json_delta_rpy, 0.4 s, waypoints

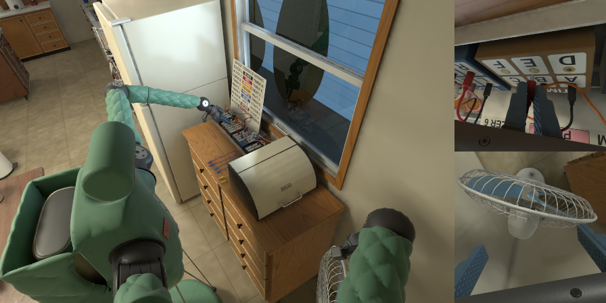R 621 -394 429, 0 0 -100, 0 100 0, 110. L 606 792 86, 66 -21 -72, 32 95 1, 10. Base. Camera 279 -584 1142, 15 72 -68, 95 -29 -9

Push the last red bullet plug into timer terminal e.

{"right": {"position": {"x": 0.1, "y": 0.2, "z": -0.1}}, "left": {"position": {"x": 0.3, "y": 0.7, "z": -11.6}, "rotation": {"roll": -1.0, "pitch": -1.2, "yaw": 0.0}, "grip": 0.00}}
